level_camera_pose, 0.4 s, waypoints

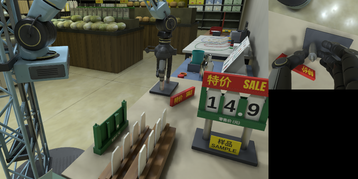R 157 364 1015, 0 100 0, 25 0 97, 19, tips 0 -24 176, 30 32 178, 0 18 179, -30 32 178. Camera 466, 0 40 92, 100 0 0
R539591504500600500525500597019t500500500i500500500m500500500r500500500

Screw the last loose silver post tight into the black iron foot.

R539591504499600500590501543004t500507497m500484494
